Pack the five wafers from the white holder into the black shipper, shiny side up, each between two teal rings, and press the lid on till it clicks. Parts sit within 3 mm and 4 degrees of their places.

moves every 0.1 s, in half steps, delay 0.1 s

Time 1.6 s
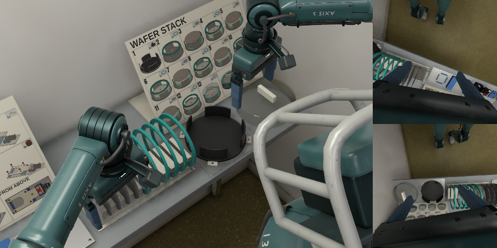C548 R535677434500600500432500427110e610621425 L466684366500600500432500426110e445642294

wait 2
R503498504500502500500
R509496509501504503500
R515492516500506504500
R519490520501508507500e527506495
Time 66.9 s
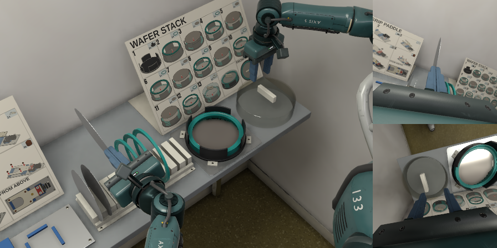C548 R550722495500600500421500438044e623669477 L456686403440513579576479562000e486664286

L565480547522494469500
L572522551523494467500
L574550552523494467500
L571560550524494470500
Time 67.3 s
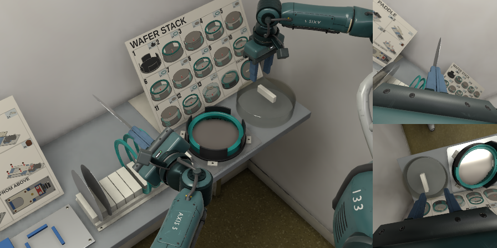C548 R550722495500600500421500438044e623669477 L470684413439514578565451559000e484660297

L567564548524496470500
L566566545522496469500e495554578
L566566545522494469500e501556582
Re500504500 L567564548524494470500e510564582
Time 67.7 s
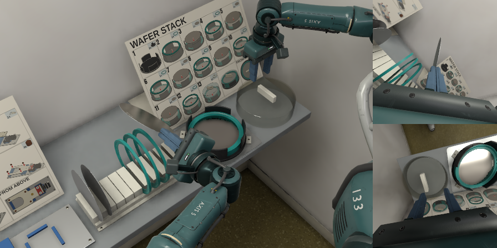C548 R550722495500600500421500438044e623668477 L485698424440514578548429550000e481671315

L567566548522496469500e519570580
L567562548522496469500
L568562546523494467500
L569562549523494467500
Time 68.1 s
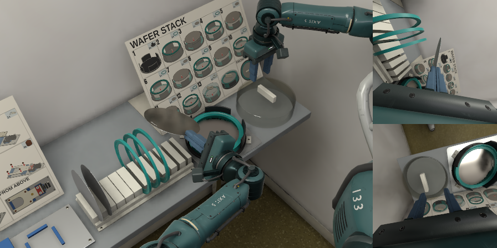C548 R550722495500600500421500438044e623669477 L499712434440515578528412538000e485686332

L570558552522496469500e549570567
L570556552524496470500e553566560
L571554550523496472500e558562556
L567552548519496474500
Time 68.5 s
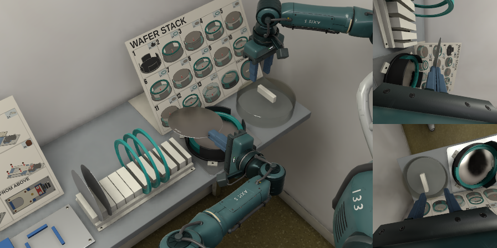C548 R550722495500600500421500438044e623669477 L514725445440515579504402522000e495702347

L557544542514498480500
L546534533507498488500
L533524523503500495500
L520514514
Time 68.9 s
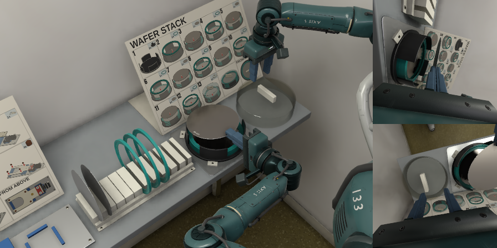C548 R550722495500600500421500438044e623669477 L526734454440516579491401513000e507712356

L508508507
hold
L500500500501500498500
hold
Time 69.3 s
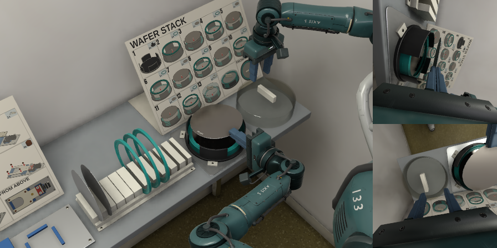C548 R550722495500600500421500438044e623669477 L527735455441516579491401513000e510714358

hold
L499506502
L496514502
L496524502499502502500
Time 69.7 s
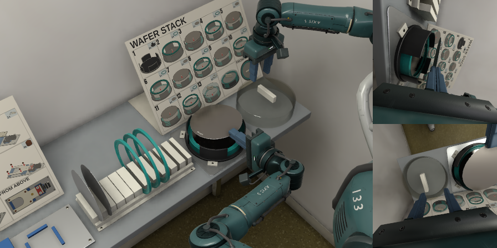C548 R550722495500600500421500438044e623669477 L527736455441516579490401512000e510714358

L499532502
L500534500
L501530498e508508502
L500522500
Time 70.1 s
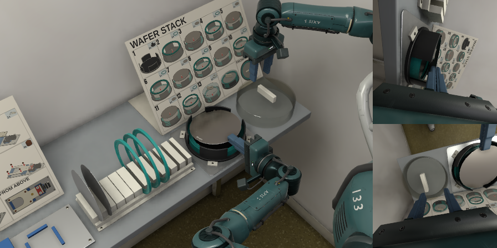C548 R550722495500600500421500438044e623669477 L527743456441516579491401513000e511717357

L500512500
L500506500
hold
hold
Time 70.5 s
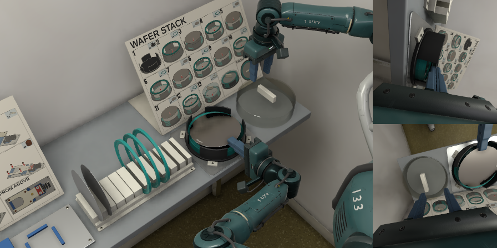C548 R550722495500600500421500438044e623669477 L527745456441516579491401513000e512717357

hold
L500500500500500500518
hold
hold
hold
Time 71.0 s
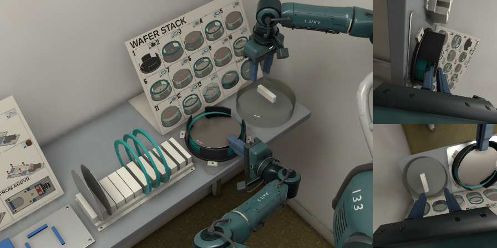C548 R550722495500600500421500438044e623669477 L527745456441516579491401513014e512717357

L500500500497500498500
L500502500492500493500
L500500500484500488500
L499502502476500482500
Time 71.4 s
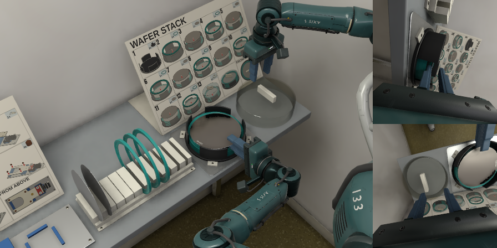C548 R550722495500600500421500438044e623669477 L527745456441519579489402516018e511717357

L499502502473500480500
L497502501474500481500
L499502502478500485500
L499502502484500488500
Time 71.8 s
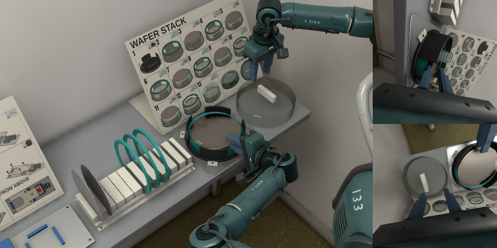C548 R550722495500600500421500438044e623669477 L527746456446541573476409533018e510714358

L500500500487500490500
L501498498489500491500
L507494492492500493500
L514488483e493490500
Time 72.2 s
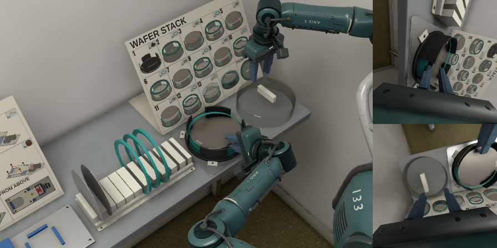C548 R550722495500600500421500438044e623669477 L527746456449553568469415543018e509712358

L516480472497502505500
L518472464493506517500
L511470460488508525500
L498476460486510531500
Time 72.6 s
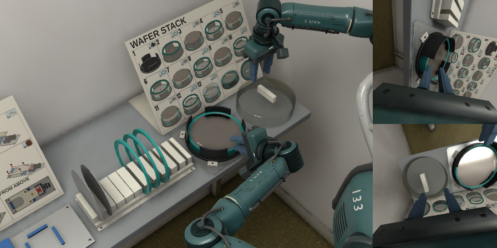C548 R550722495500600500421500438044e623669477 L530742450449553567473416547018e507710358

L481482461485512533500
L468488463485512533500
L462492466484512535500
L458494469484514535500
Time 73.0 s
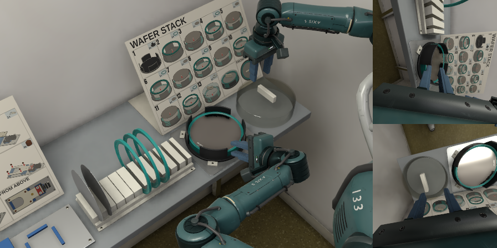C548 R550722495500600500421500438044e623669477 L527737442442547567498418557018e502704356

L457494471485514533500
L457496471485512533500
L460496470484512535500e476460482
L460494470484512535500e477460480
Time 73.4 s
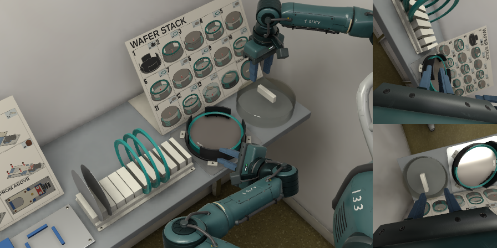C548 R550722495500600500421500438044e623669477 L518736435438539568524428564018e496697351

L459494472485512533500
L457496471485512533500
L459494472485512533500
L461494471485514533500
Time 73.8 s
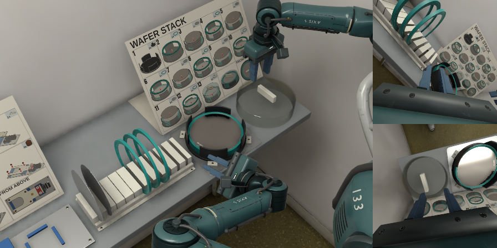C548 R550722495500600500421500438044e623669477 L509735429435530570547444568018e491690346

L460494470484514535500
L460496470484512535500
L461496471485512533500
L461494471485512533500e482490455
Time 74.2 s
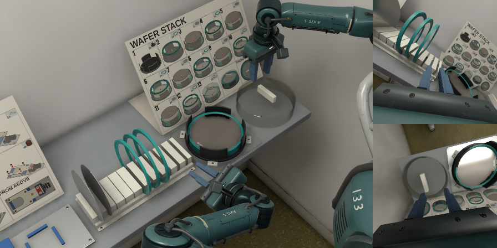C548 R550722495500600500421500438044e623669477 L500734422436522573566467568018e487683340

L460494473485512533500e480504442
L462498478487512530500e484508444
L463500492490510525500e488506456
L463502509493506517500e495516469
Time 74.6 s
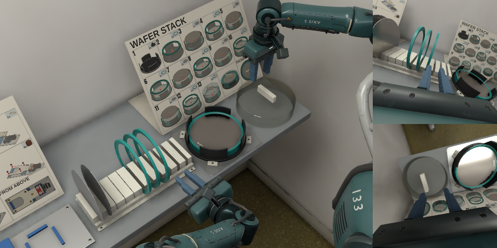C548 R550722495500600500421500438044e623669477 L492733416438515577577491563018e484682329

L465502521495502509500e498520480
L472504525e499516490
L480504523
L486502517
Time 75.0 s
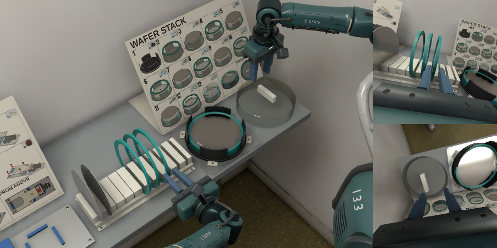C548 R550722495500600500421500438044e623669477 L485733420439513578579500561018e483685325

L494502510
L497502505
hold
hold
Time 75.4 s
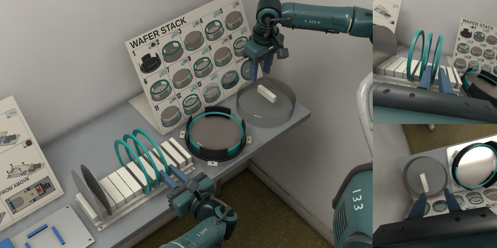C548 R550722495500600500421500438044e623669477 L482734423439513578579500561018e483686326

hold
L501500498500502500482
hold
hold
hold
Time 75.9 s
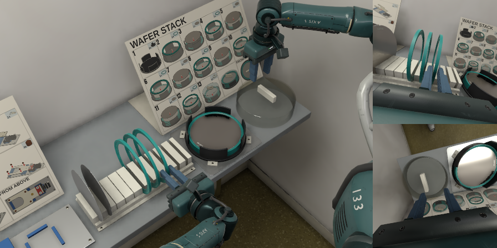C548 R550722495500600500421500438044e623669477 L483734422440513579580500561009e483686325

hold
hold
L500492500
L500478500
L499454502
